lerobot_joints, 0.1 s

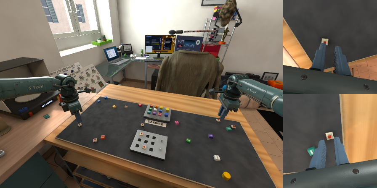R joints 86 36 -96 34 -85 83 -82, 608 -422 55, -1 0 -100, 98 -17 -1, 18. L joints 104 46 -122 75 -74 72 -25, 543 341 69, -1 0 -100, -76 -66 1, 18. Torso joints 366. Base. Camera 119 3 495, 84 3 -53, 3 -100 0
{"right_j1.pos": 85.9, "right_j2.pos": 35.6, "right_j3.pos": -96.1, "right_j4.pos": 33.9, "right_j5.pos": -84.9, "right_j6.pos": 82.9, "right_j7.pos": -81.7, "right_grip.pos": 16, "left_j1.pos": 103.7, "left_j2.pos": 45.5, "left_j3.pos": -121.8, "left_j4.pos": 74.6, "left_j5.pos": -74.2, "left_j6.pos": 72.5, "left_j7.pos": -25.2, "left_grip.pos": 16, "t1.pos": 366.1, "forward.pos": 0.0, "left.pos": 0.0, "turn_left.pos": 0.0}

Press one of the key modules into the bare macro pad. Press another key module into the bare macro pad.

{"right_j1.pos": 85.8, "right_j2.pos": 35.5, "right_j3.pos": -96.1, "right_j4.pos": 33.8, "right_j5.pos": -84.9, "right_j6.pos": 82.8, "right_j7.pos": -81.8, "right_grip.pos": 16, "left_j1.pos": 102.2, "left_j2.pos": 45.6, "left_j3.pos": -123.1, "left_j4.pos": 72.6, "left_j5.pos": -74.0, "left_j6.pos": 70.2, "left_j7.pos": -21.6, "left_grip.pos": 16, "t1.pos": 366.5, "forward.pos": 0.1, "left.pos": 0.2, "turn_left.pos": 0.0}
